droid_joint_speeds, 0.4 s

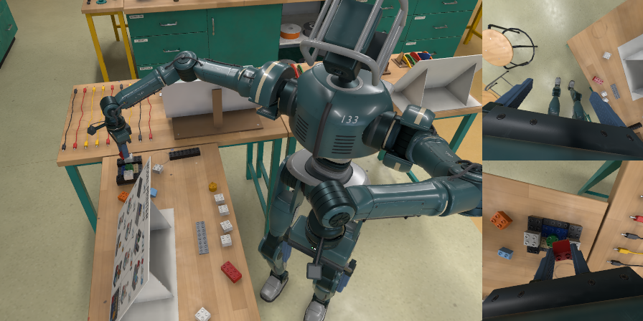R joints 57 89 -79 61 -78 71 -11, 307 -695 90, 0 1 -100, -34 -94 -1, 31. L joints 116 27 -101 73 -68 99 -135, 530 160 371, 0 0 -100, 0 -100 0, 110. Torso joints 490. Base. Camera 935 243 1044, -61 -39 -69, -55 84 1

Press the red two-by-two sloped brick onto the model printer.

[-0.03, -0.22, 0.03, -0.51, 0.07, 0.03, 0.41, 1.00, 0.00, 0.00, 0.00, 0.00, 0.00, 0.00, 0.00, 0.00, 0.000, 0.000, 0.000, 0.000]
